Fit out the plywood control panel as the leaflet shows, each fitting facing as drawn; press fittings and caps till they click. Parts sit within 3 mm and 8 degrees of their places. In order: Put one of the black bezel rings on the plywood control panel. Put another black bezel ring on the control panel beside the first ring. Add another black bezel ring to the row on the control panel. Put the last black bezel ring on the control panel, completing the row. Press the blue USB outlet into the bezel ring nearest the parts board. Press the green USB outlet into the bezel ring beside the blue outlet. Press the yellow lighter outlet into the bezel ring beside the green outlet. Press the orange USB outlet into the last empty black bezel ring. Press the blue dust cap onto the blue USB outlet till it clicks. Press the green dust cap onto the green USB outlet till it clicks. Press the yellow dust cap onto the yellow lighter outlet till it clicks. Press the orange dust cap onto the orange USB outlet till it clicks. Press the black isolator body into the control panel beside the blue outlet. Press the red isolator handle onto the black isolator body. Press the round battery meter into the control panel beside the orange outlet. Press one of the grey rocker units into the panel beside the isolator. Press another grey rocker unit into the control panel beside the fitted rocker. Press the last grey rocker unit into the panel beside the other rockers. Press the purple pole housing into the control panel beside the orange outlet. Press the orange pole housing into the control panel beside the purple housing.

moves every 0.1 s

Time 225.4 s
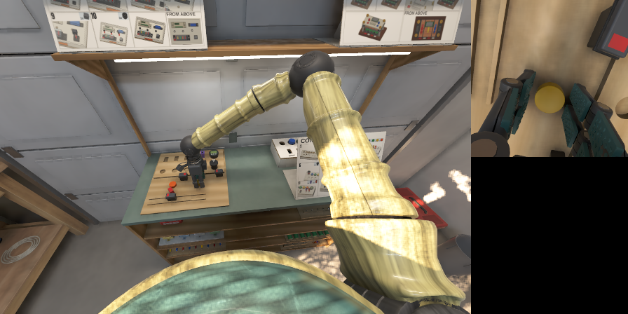C545 R452663375500600500490500599037e550536366 E490544

hold
R500499500
R500495500
R501490500
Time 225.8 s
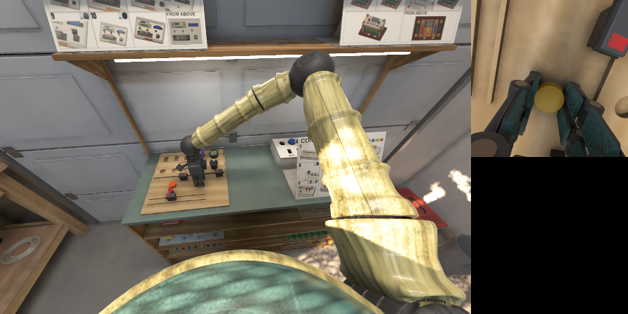C545 R452663375500600500490500599033e550535366 E490544

R505483502e511492497
R511478504e518490496
R524475510e530487494
R536475515e540486492
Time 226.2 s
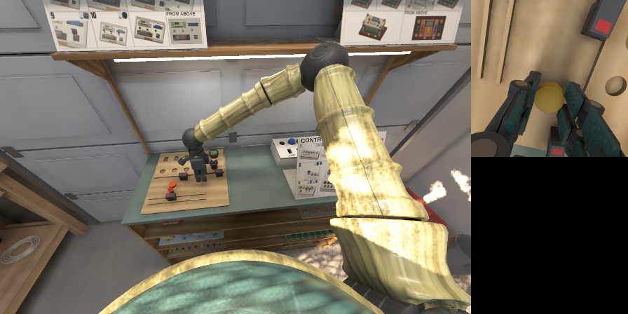C545 R458654377500600500490500599033e558530364 E490544

R545479518500500500500e547489491
R548482520e548492490
R549486520e548495489
R549488520e546497488
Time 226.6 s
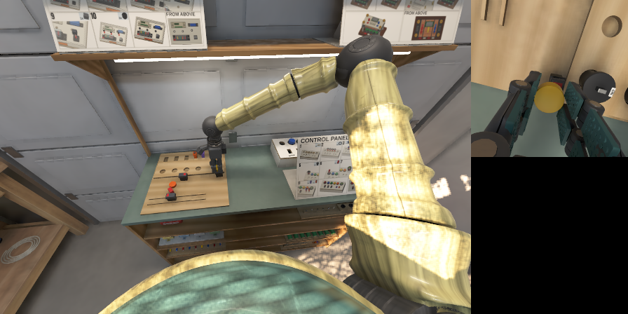C545 R475646384499600500490500599033e579527359 E490544

R550489520e546498486
R550490521e543499485
R550492521e542502485
R550493521e541503484
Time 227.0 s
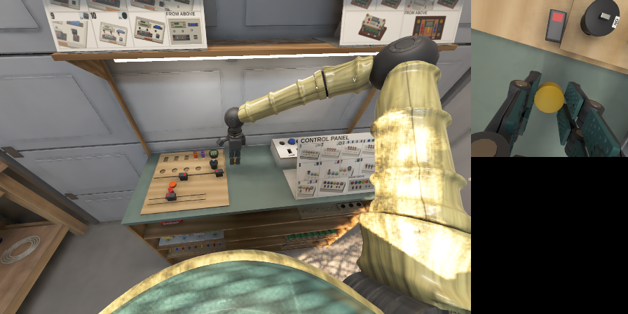C545 R497642393499600500490500599033e598527353 E490544

R551493521e539504483
R551493521e538504482
R550494521e536505482
R551496521e533507483
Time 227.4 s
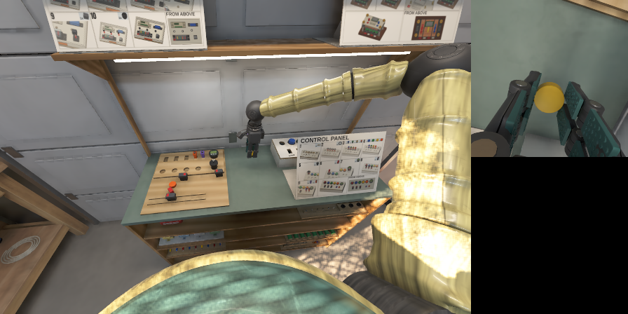C545 R520639401499600500490500599033e615530345 E490544

R551496521e531508483
R550495521e529508483
R550496520e527508483
R551497521e525507483
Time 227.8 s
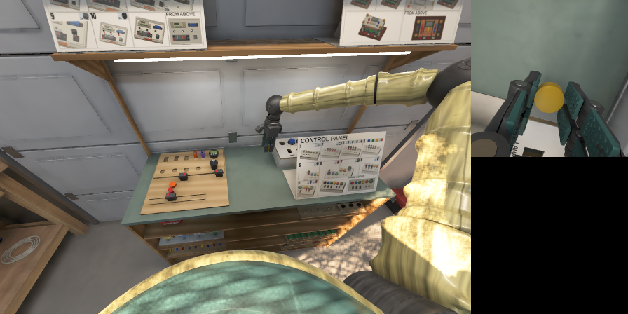C545 R545637411499600500490500599033e628534338 E490544

R551498521e522508485
R550498521e520509486
R550498521e518510488
R550499521e517510488
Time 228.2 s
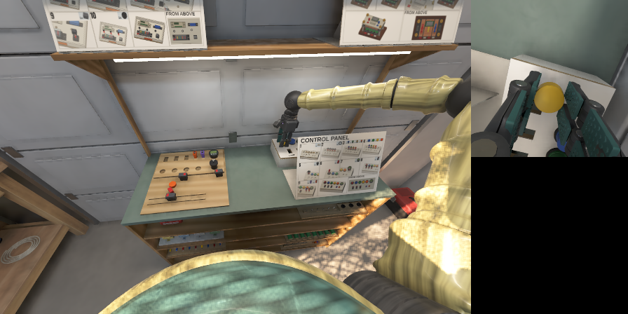C545 R565637419499600499490501599033e637538331 E490544

R550499521e514509490
R550500521e512509491
R551501521e510509493
R550502521501500499500e508509495
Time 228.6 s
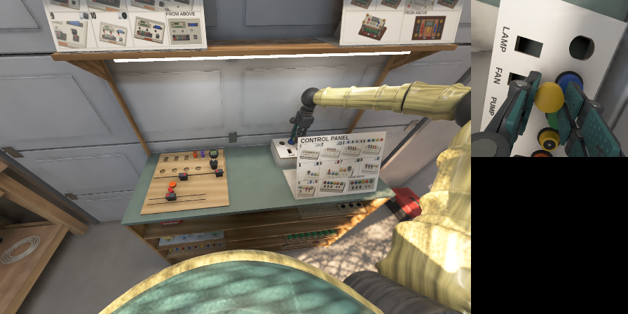C545 R590637429499600499490501599033e642542328 E490544

R548503520e506509497
R543504518
R532506513
R519506508
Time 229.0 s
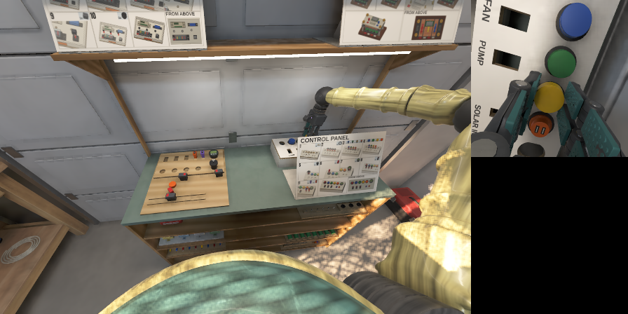C545 R608639436500600499490501599033e644546327 E490544

R508503504
R501500501501500500500
hold
hold
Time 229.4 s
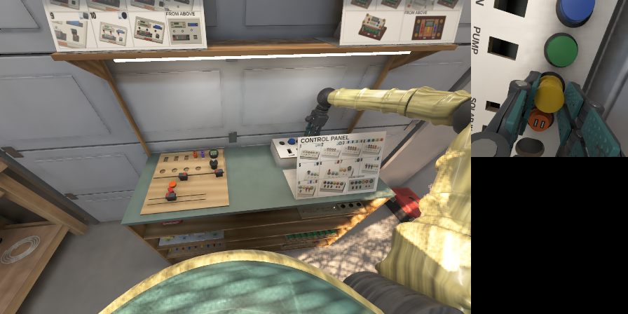C545 R611640437500600500490500599033e644546327 E490544

hold
R498501500
R497503499
R498505499
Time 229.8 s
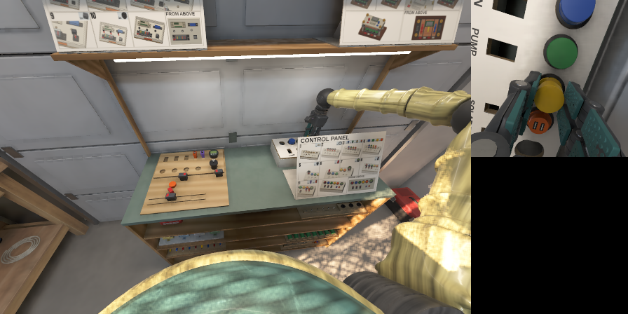C545 R610641437500600500490500599033e644546328 E490544

R499505499
R499505500
R499505500
R499505499
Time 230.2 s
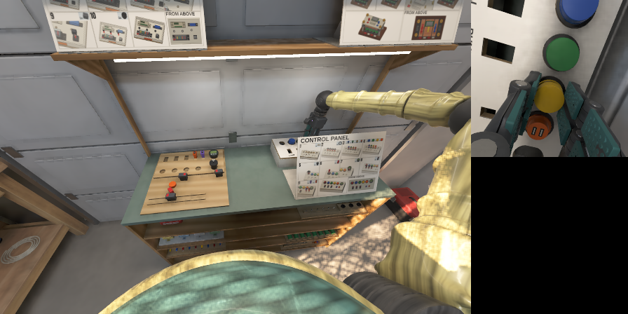C545 R610644437500600500490500599033e644547328 E490544

R499505499
R499505499
R499507499
R500510500
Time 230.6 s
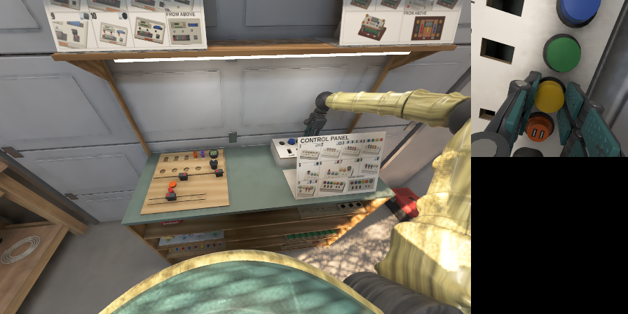C545 R610644438500600500490500599033e644548329 E490544

R499500500
hold
hold
hold
